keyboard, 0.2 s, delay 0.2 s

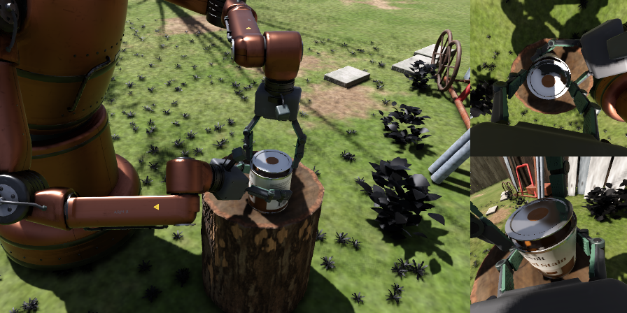R 111 590 733, 78 42 46, 51 0 -86, 105. L 104 509 729, 0 100 0, -97 1 26, 103. Camera 1050, 1 57 82, 100 -2 0

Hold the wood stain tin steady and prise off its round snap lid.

R> r3 x10 L> r10 x15
